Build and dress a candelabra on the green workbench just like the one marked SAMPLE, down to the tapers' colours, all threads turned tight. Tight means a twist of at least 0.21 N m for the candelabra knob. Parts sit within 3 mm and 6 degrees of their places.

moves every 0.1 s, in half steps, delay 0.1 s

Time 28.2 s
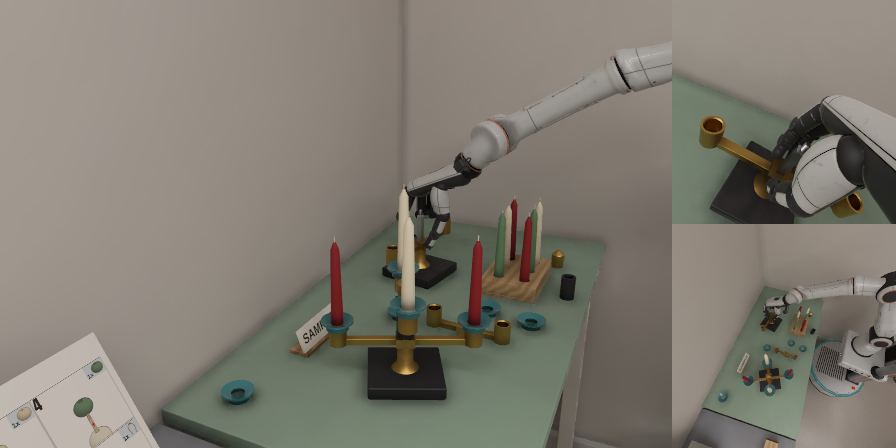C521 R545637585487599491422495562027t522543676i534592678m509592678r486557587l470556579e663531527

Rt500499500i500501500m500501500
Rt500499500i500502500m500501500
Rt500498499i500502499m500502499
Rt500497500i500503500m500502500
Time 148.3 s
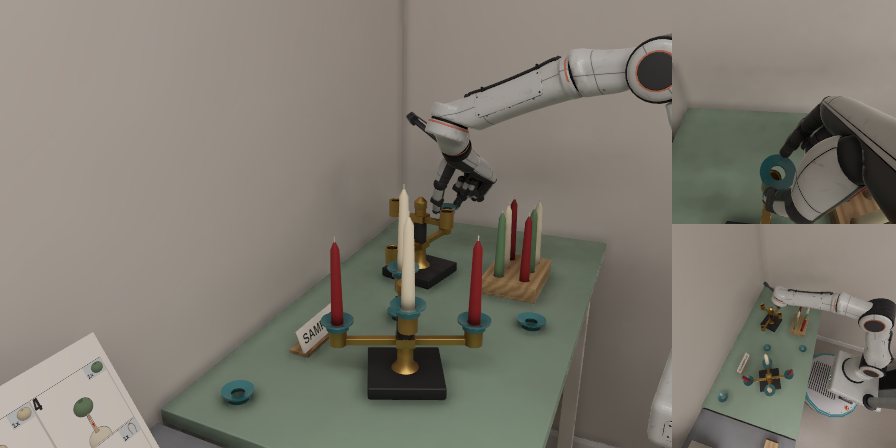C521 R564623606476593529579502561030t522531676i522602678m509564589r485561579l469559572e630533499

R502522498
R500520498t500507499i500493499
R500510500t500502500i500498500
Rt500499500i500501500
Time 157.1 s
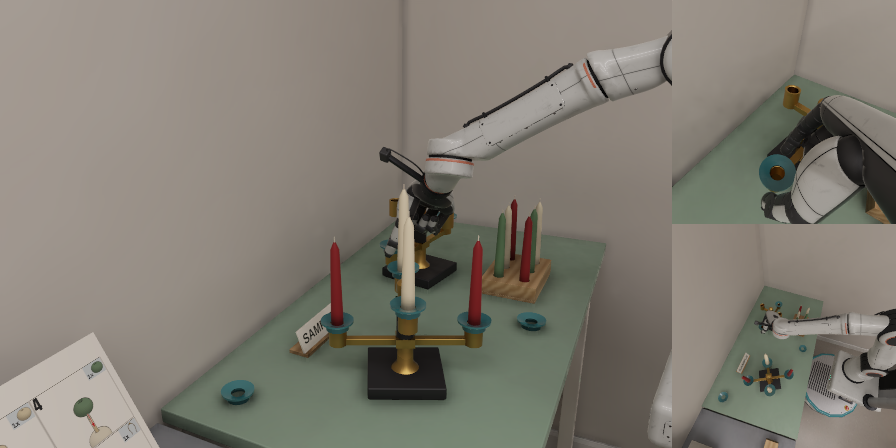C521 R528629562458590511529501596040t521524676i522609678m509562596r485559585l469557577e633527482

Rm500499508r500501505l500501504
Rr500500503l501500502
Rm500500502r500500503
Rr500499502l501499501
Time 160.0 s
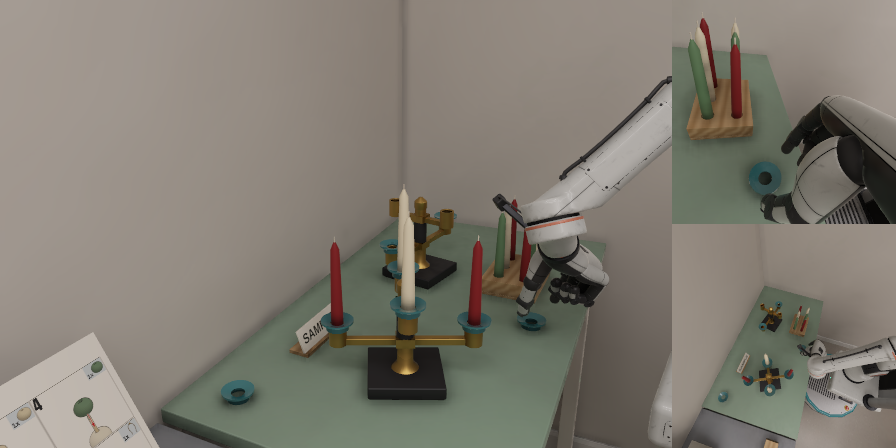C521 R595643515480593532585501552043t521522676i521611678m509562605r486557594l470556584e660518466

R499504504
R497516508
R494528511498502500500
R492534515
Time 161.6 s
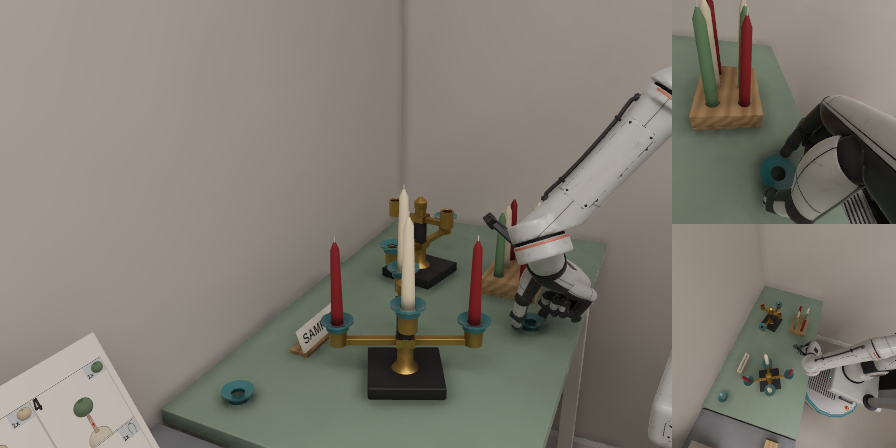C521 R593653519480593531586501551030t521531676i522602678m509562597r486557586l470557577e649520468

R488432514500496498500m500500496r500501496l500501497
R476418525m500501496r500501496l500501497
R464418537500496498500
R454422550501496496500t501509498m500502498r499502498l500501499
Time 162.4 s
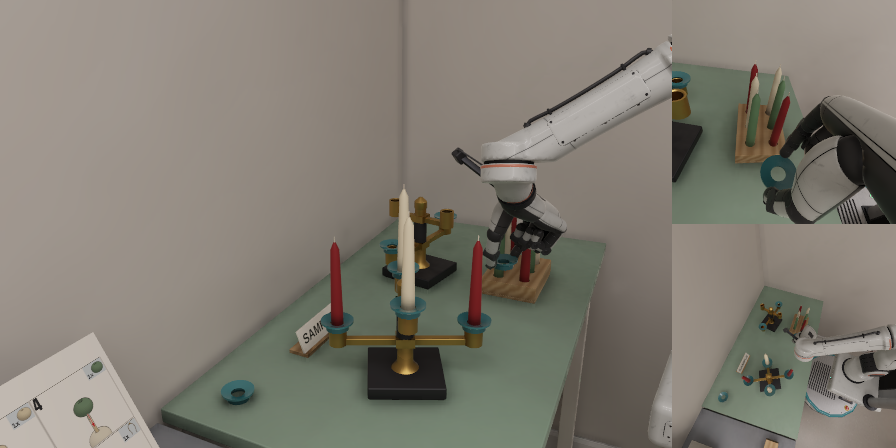C521 R579624533481594528582499557031t521531676i522601678m509564589r486560580l469560572e656519469

R461438573502488500500
R467438578504486503500
R474442581504488503500
R478448582503492505500
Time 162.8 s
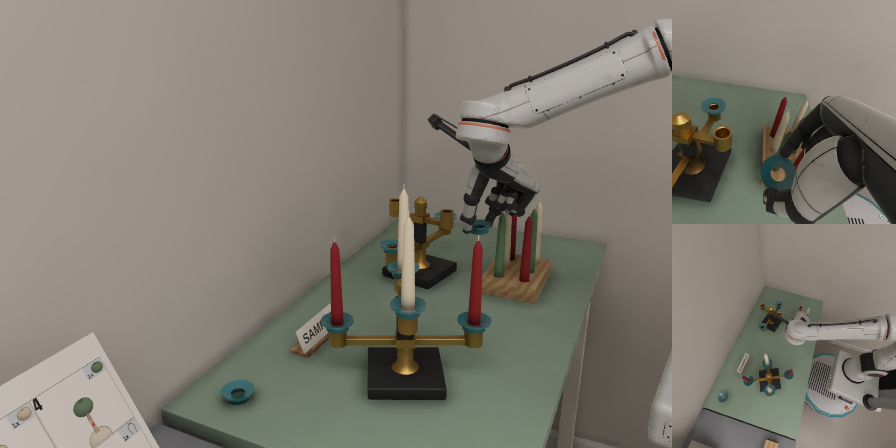C521 R570611549480594526576499564031t521531676i522601678m509564589r485560580l469560572e652519472

R478460582503494507500
R480476572
R482498552503498505500
R488510529
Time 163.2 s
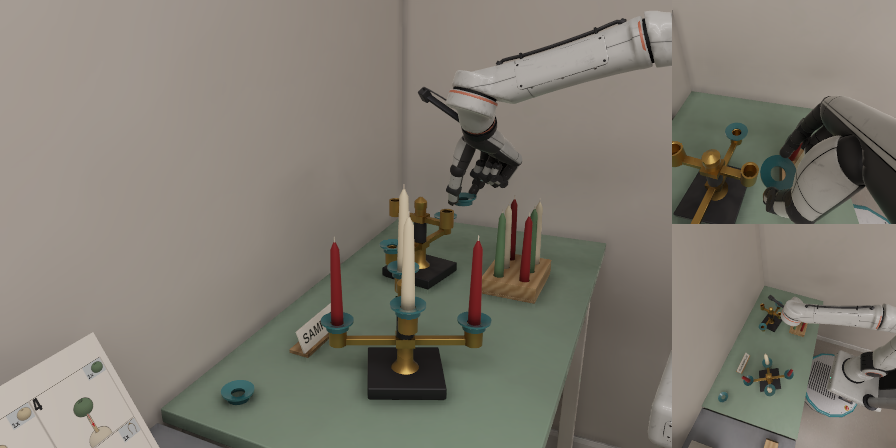C521 R565602566476594525573500568031t521531676i522601678m509564589r485560580l469560572e648521476

R494510511
hold
hold
hold
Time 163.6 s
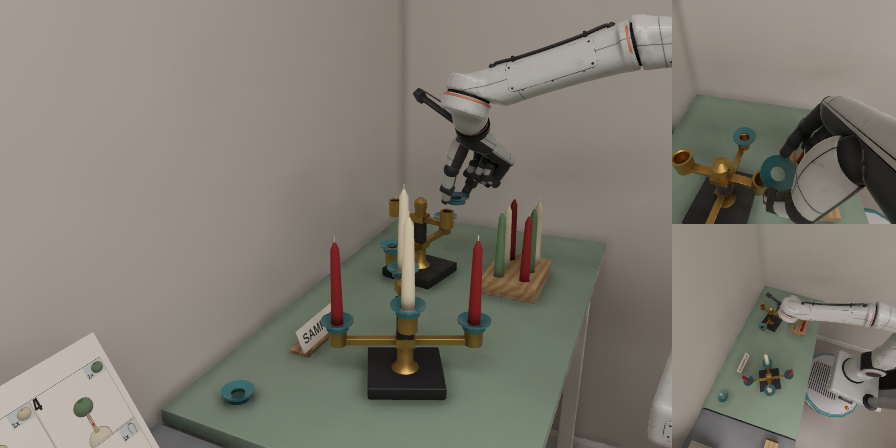C521 R563604570475593526573500568031t521531676i522601678m509564589r485560580l469560572e646521478

R493504509498500500500
R481508519494500499500
R479514521
R486516514496498501500t502509499r500501499
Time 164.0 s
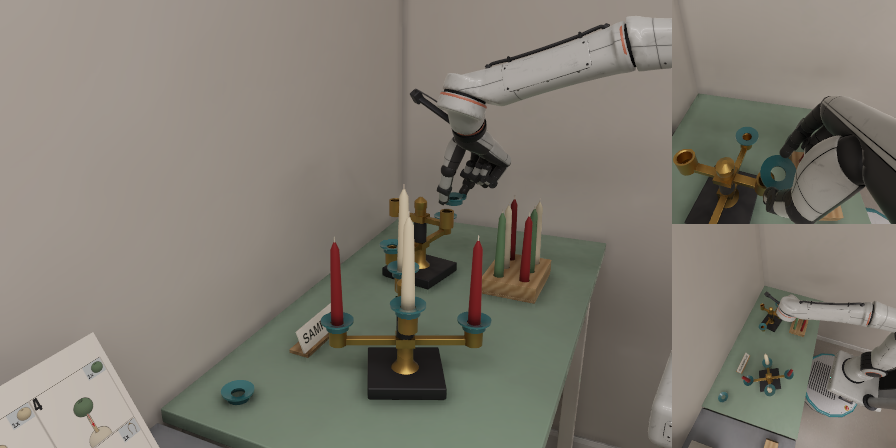C521 R561605572475594525573501568031t521531676i522601678m509564589r485560580l469560572e643523480

R495518505
R500518500
R502520498
R502518500500500500500t501507499i501493499
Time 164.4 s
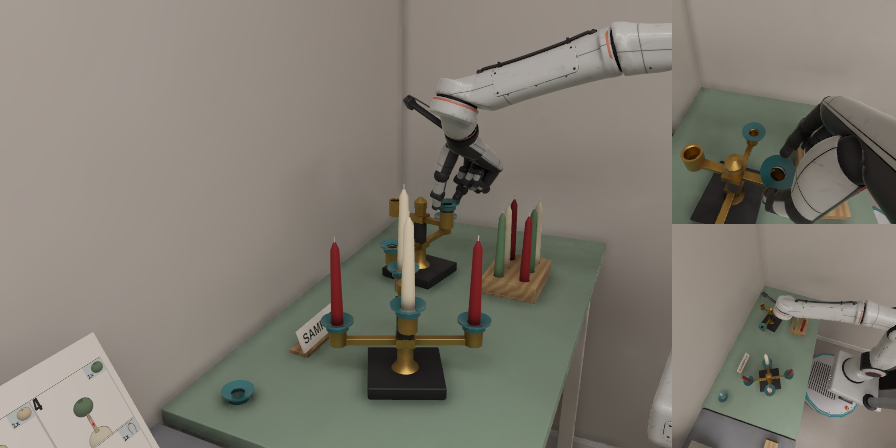C521 R559609573475594523573503569031t522531676i522601678m509564589r486561579l469560572e640524482

R504510501t500502500i500498500
Rt500499500i500501500
Rt500499500i500501500
Rt500498500i500502500
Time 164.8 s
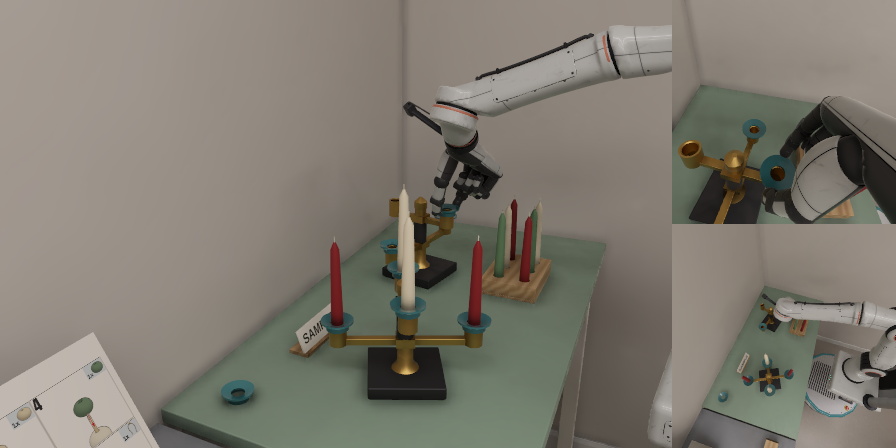C521 R559612573475594523573503569032t522530677i522602678m509564589r486561579l469560572e640524482

Rt500498500i500502500
Rt500495500i500505500m500499502r500499502l500499502
Rm500499508l500500504
Ri500503500m500499508r500497508l500499505
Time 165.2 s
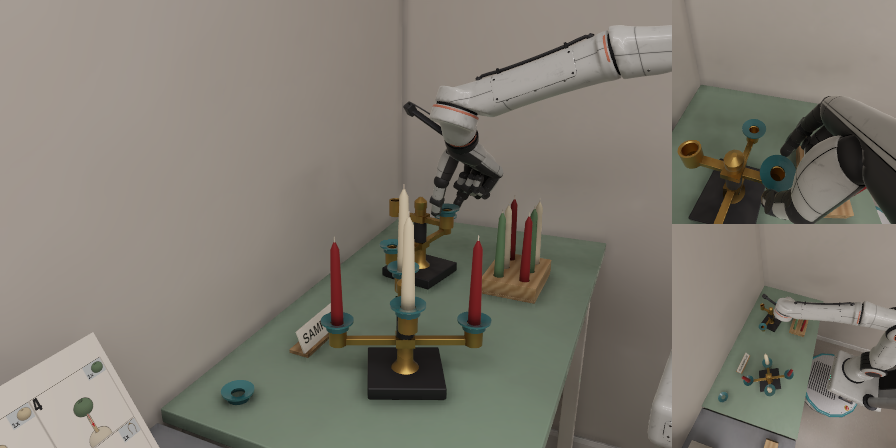C521 R559612573475594523573503569037t522527677i521606678m509564590r486560580l469559573e640524482

Rm500500509r500498506l501497508
R505484495m500499507
R509462491t499500500m500499506r500500503l501499503
R511440481502496500500t499498500i500502500r500500503l501500502
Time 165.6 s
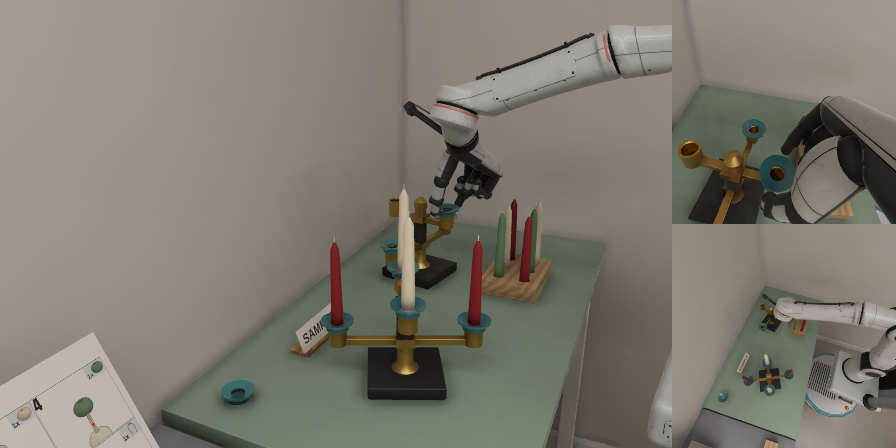C521 R559611573475594522573503569040t522524677i521609678m509563602r486558587l469556581e640524482

R508428471502488500500m500500502r500500503l501500502
R486432454504480499500i500502500r500500503
R457446435508472499500r500500503l501499501
R436466426510470499500
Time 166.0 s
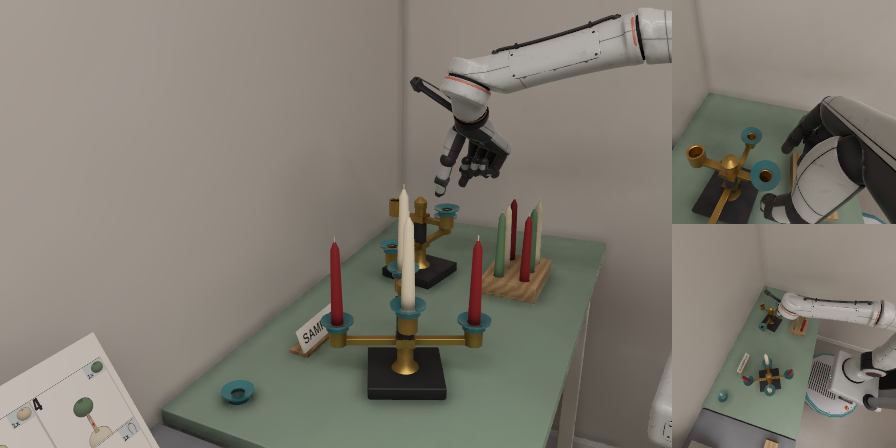C521 R559597567473594522566501575043t521522677i521611678m509562605r486558591l470556584e648521477

R424480424510470501500r500500502
R417492428508470501500
R419498432506474503500
R417502431506476503500
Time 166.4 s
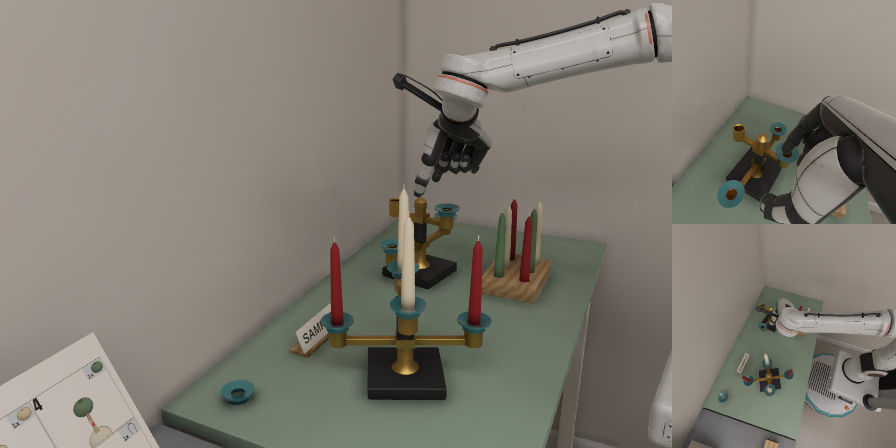C521 R543592551469592523549495587043t521522677i521611678m509562605r486557594l470555584e648520473

R413504431508476503500
R415504433505478505500
R412504435505478505500
R414504437505480505500
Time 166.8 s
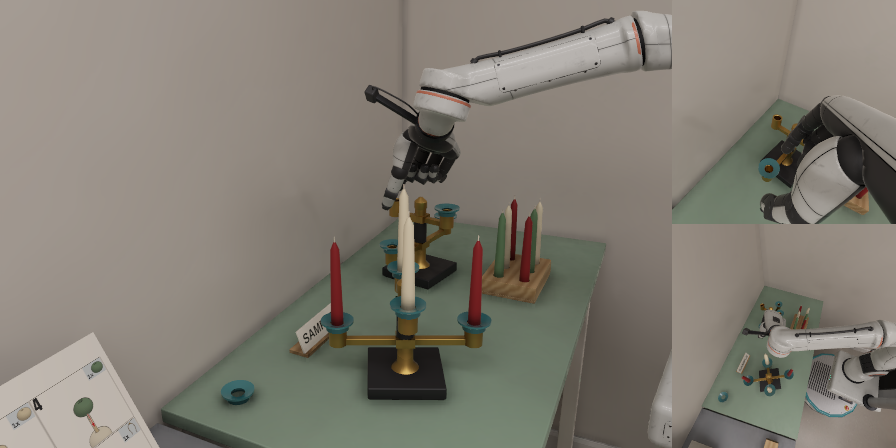C521 R524593536464591522533490594043t521522677i521611678m509562605r486557594l470555584e641522471

R414502437503482505500
R412500437501482504500
R412502437501484504500
R412502439503486505500
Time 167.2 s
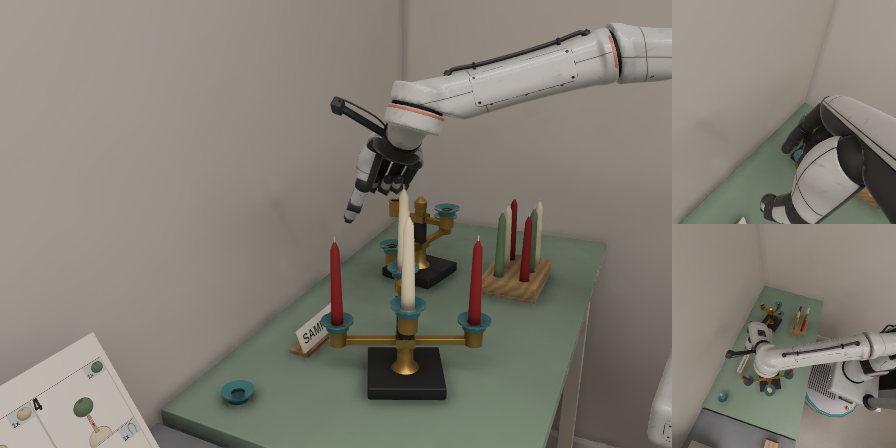C521 R504593522460589520521488597043t521522677i521611678m509562605r486557594l470555584e630527469

R412502439501486504500
R412504437499488504500
R414506437499488504500
R416510437500490502500
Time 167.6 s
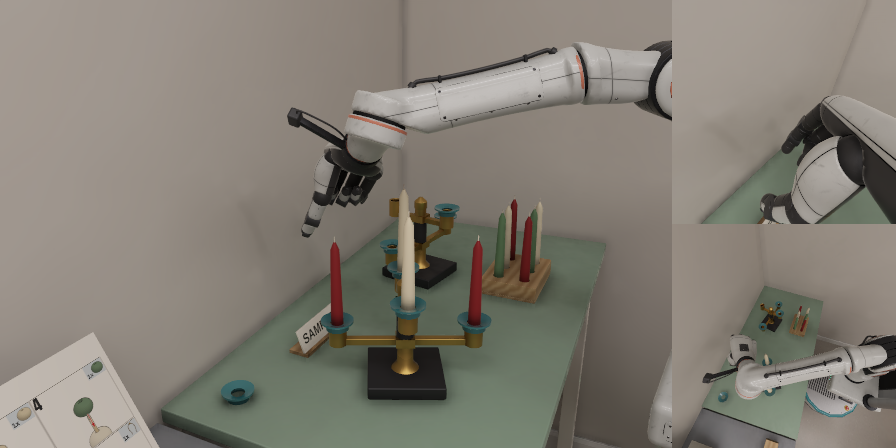C521 R485594509457589517512487598043t521522677i521611678m509562605r486557594l470555584e616535465

R417514433500490502500
R421524432498490502500
R427530431497492504500
R437546432496494501500
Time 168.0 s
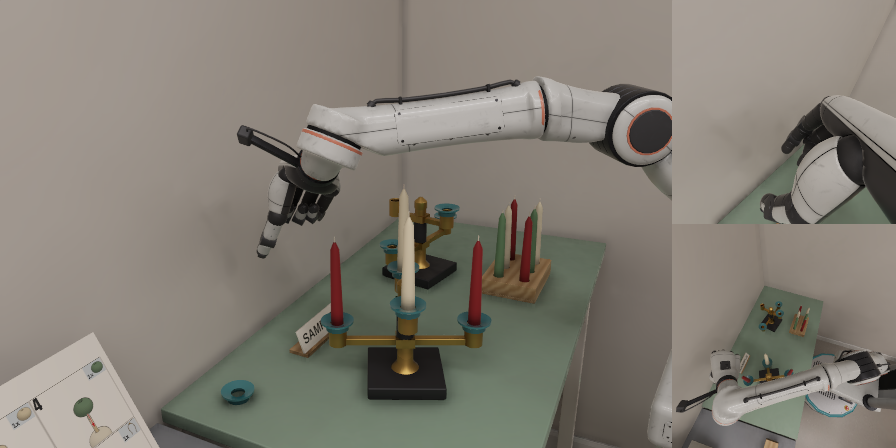C521 R467598494457589514505487599043t521522677i521611678m509562605r486557594l470555584e600549460

R451562430494496499500
R471576435492496499500
R490584442490496499500
R505590452490498499500
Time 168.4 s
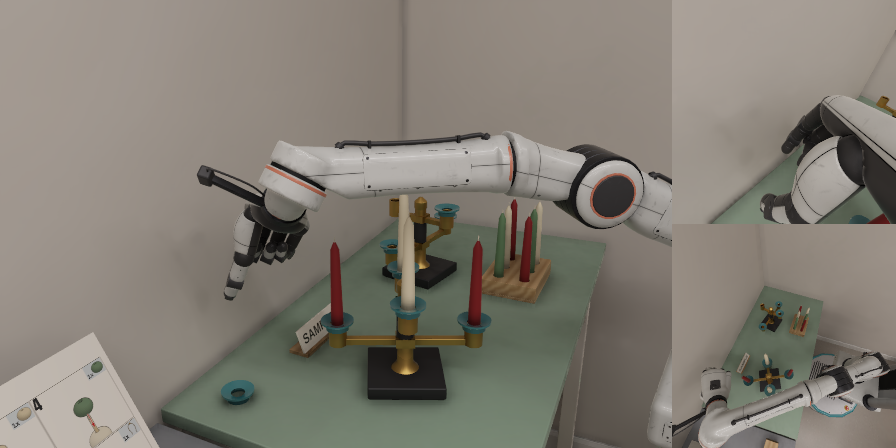C521 R456611479458590509502491600043t521522677i521611678m509562605r486557594l470555584e589568454

R516596456490498497500
R521594465490498497500
R522586473492498497500
R517570482494496497500
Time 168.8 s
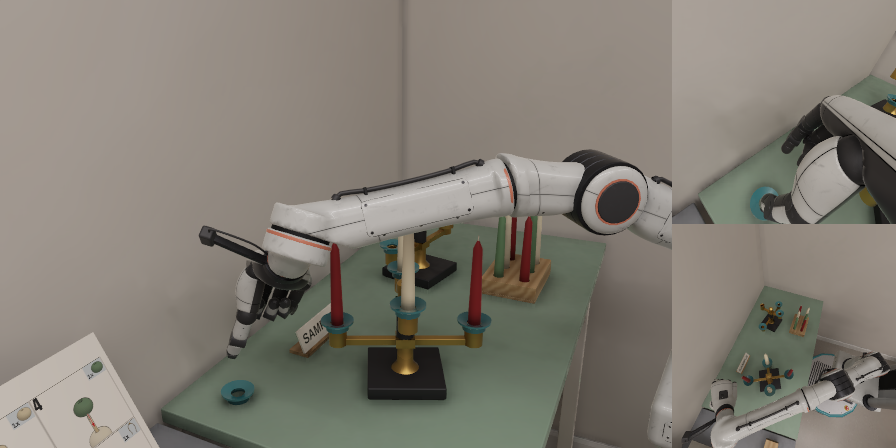C521 R458632469460592503501497600043t521522677i521611678m509562605r486557594l470555584e590568452

R508550489496496497500
R502524498498496500500
R502506500
hold
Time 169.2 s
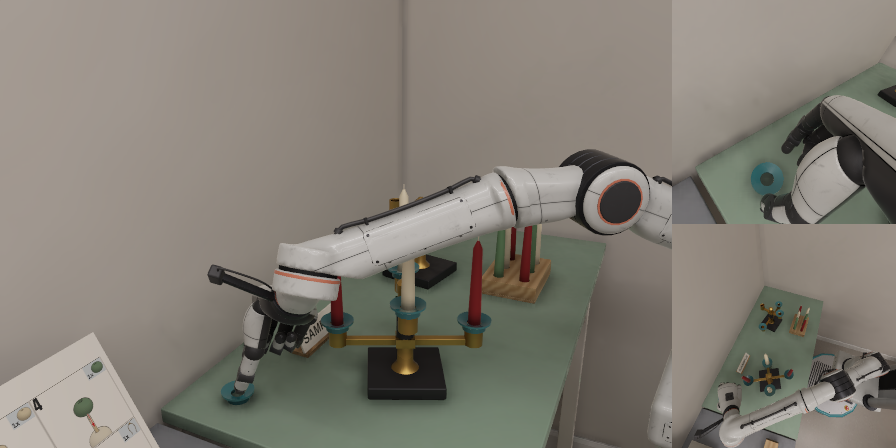C521 R459644466461592500498500600043t521522677i521611678m509562605r486557594l470555584e590568451

hold
R500512502498500500500
R496526501
R492534503498500498500
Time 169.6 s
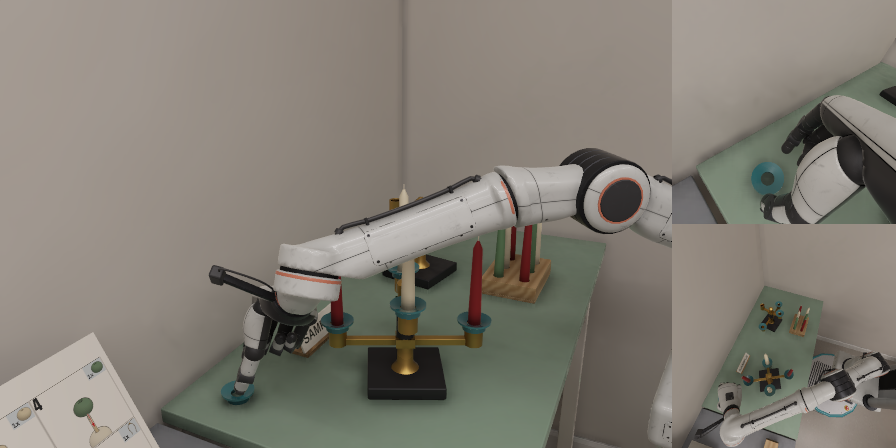C521 R459645466461592499498500600043t521522677i521611678m509562605r486557594l470555584e589568451

R488532500t500504500i500497500
R490526501t500509500i500492500
R494520499t500513500i500488500
R498510500t500506500i500493500
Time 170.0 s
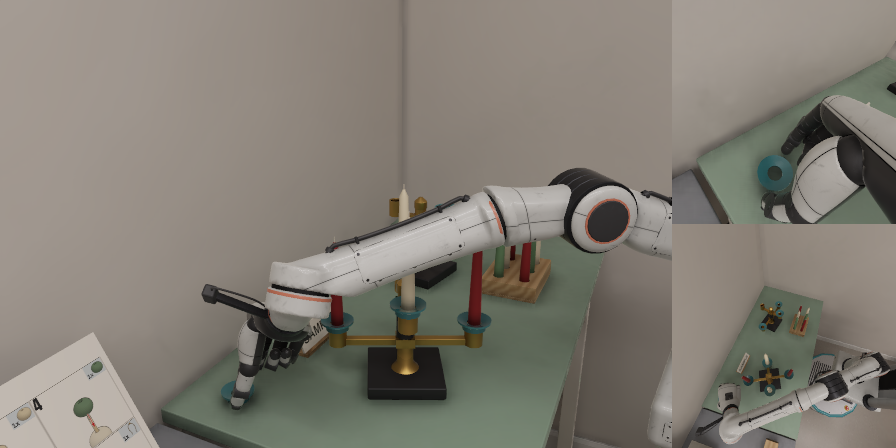C521 R456652466463593498498501600037t521526677i521607678m509562605r486557594l470555584e586575451

Ri500497499m500500499r500500499
R502502500t501505499i501494499m500500496r500500496l500501497
Rt501508498i501492498m500499495l501500496
Rm500500495r500500496l501501496
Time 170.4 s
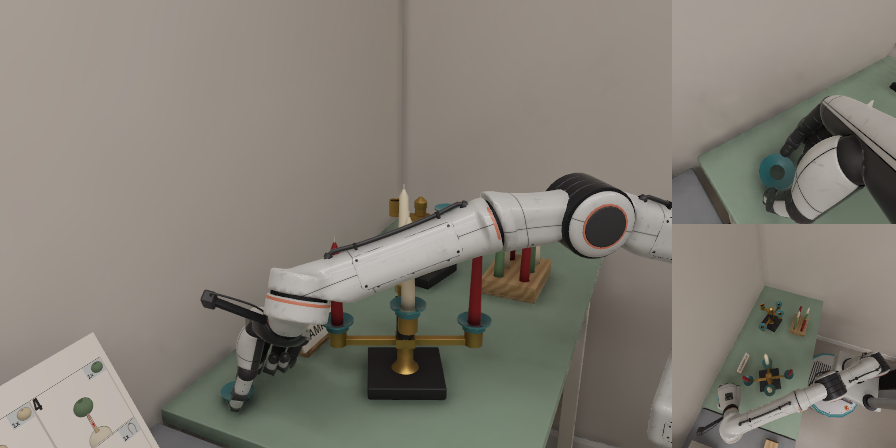C521 R456654466462593498498501600030t521531677i522603678m509562604r486557592l470555583e586576451

Rt501510498i501490498m500500495r500500496l501501496
R502496500i501490499m500500496r500500496
R502476500m500500496r500501496l500501497
R502452502m500500496r500501496l500501497
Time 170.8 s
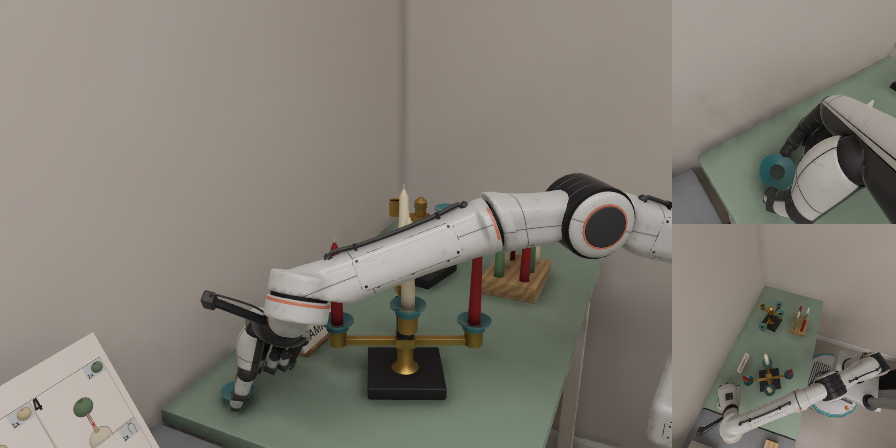C521 R456654466462593498498501600029t522532676i522602678m509562597r486557587l470557578e586577451

R503420505m500500496r499501496l500501497
R507402509m500500496r499501496l500501497
R510392516500502500500
R513394522m500502498r500502498l500501498
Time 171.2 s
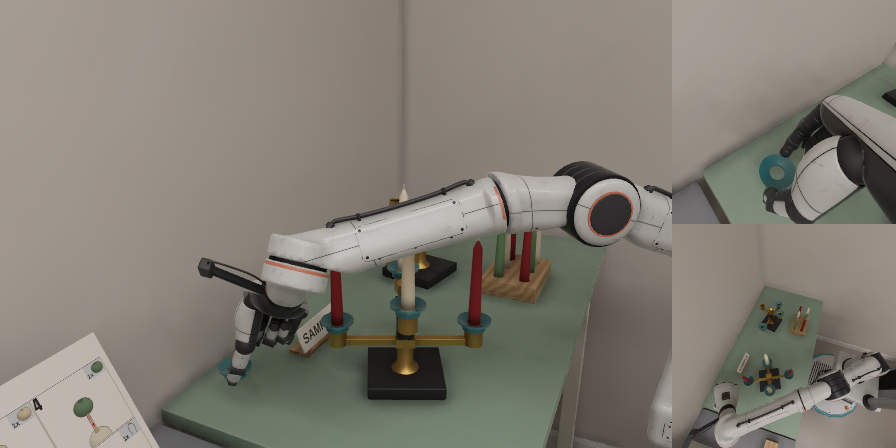C521 R456639466462592498498501600029t522532676i522602678m509562592r486558582l469558574e588571452

R518396531502504498500
R523398540503504496500
R529406549503506496500t500509499m500501499r499502499
R536416560503508496500
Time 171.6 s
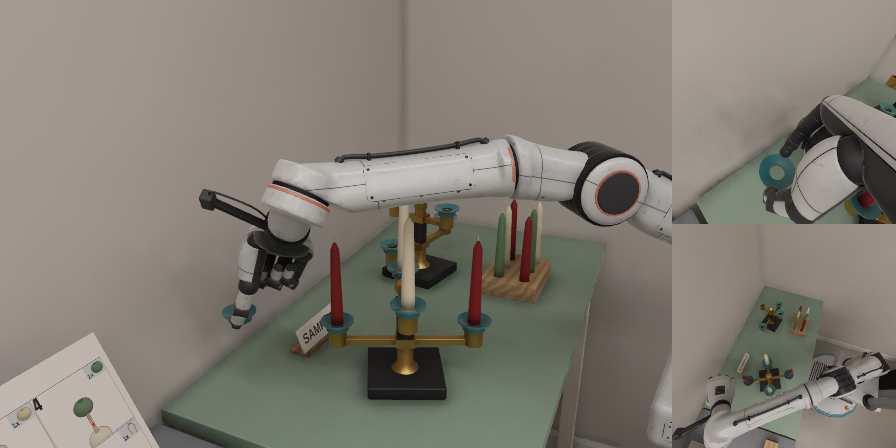C521 R459616473463593500500500600030t522531676i522602678m509564590r486560580l469559572e590565454

R544428571503510496500
R551440580503510496500
R559454583503512496500
R561466583503514496500
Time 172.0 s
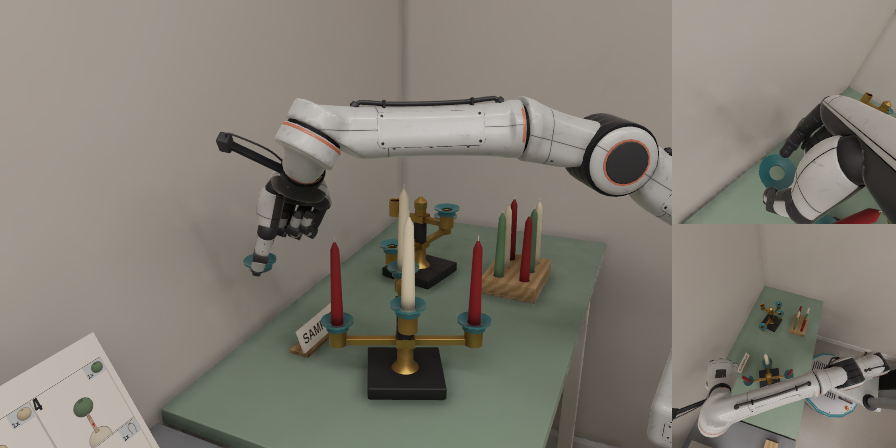C521 R468601488465594504506499600031t521531677i522602678m509564589r485561579l469559572e596555460

R566478586503516496500
R569488585503516496500
R571496585503516496500
R573502583503516496500
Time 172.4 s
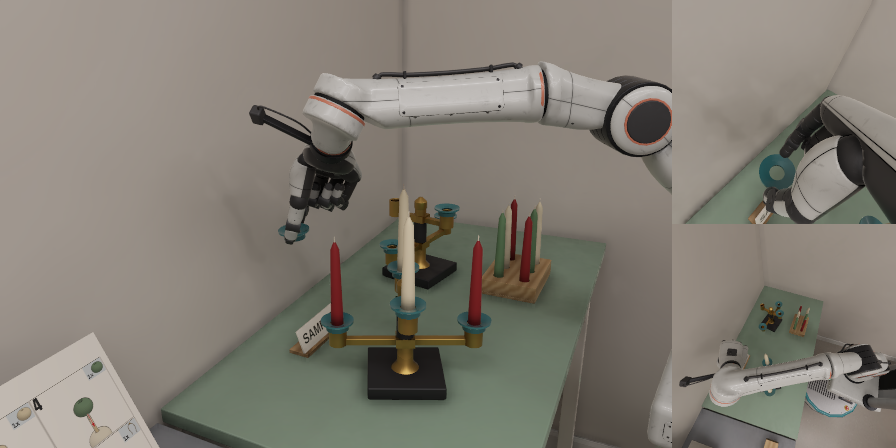C521 R482596506467594508517497599031t521531677i522602678m509564589r485561579l469559572e605544466

R575506582501518496500
R575506580500518498500
R577508580500516498500
R577510580500516498500
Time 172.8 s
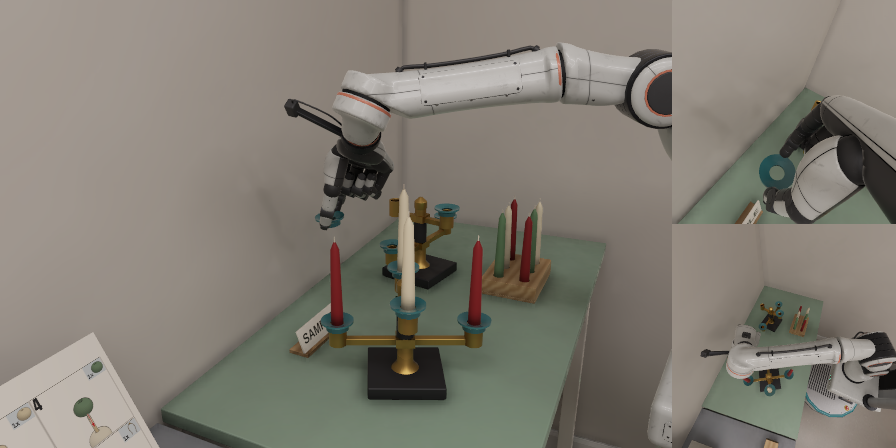C521 R497597524469594512529497596031t521531677i522602678m509564589r485561579l469559572e615536472

R579508580500518498500
R579504580502516500500
R577498580502516500500
R577494584500516502500
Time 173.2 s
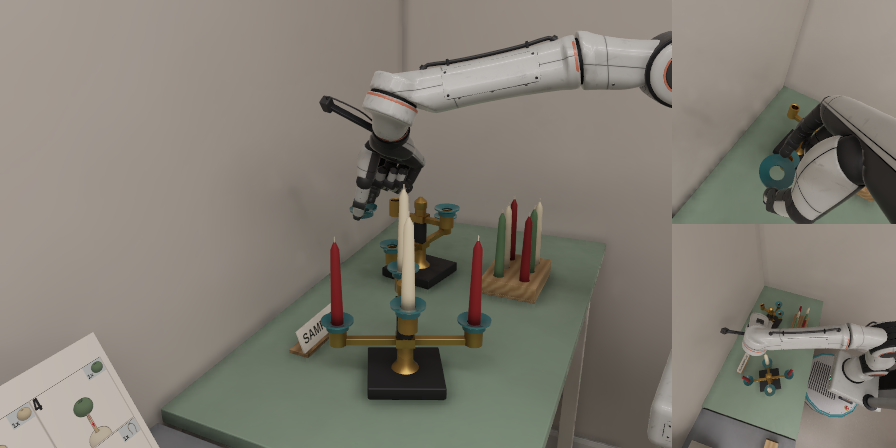C521 R514599541471594516539497592031t521531677i522602678m509564589r485561579l469559572e624530476

R573488583500514502500
R571484583500512502500
R568480587500512502500
R564482588499510504500
